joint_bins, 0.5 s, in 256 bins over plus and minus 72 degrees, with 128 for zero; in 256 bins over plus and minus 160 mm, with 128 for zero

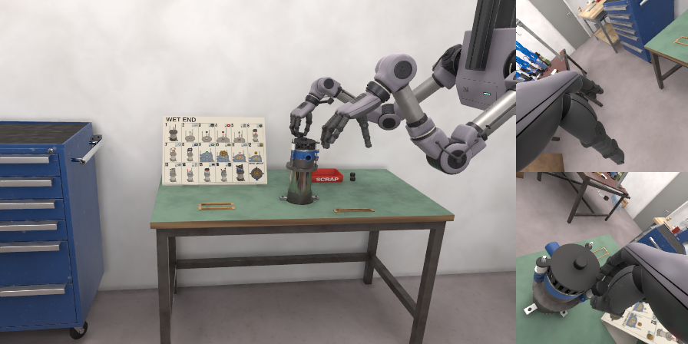R joints 29 30 89 46 -86 -27, 586 -408 286, 0 -2 -100, 87 50 -1, 28, tips 15 25 124, 22 68 126, 5 68 125, -11 40 66, -27 38 60. L joints 39 3 105 3 -107 1, 589 285 412, 0 0 -100, -100 0 0, 96, tips 15 12 123, 26 -105 124, 5 -106 125, -16 -106 122, -40 -102 103. Torso joints 518. Base. Camera 900 1314 653, -7 -95 -30, -100 6 4

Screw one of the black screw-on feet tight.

146 126 100 145 106 75 16 128 135 127 128 125 128 128 125 127 128 129 126 128 128 126 128 128 128 128 128 128 255 128 128 128 128 128 128 128 128 128 128 128 128 128 128 128 128 128 128 128
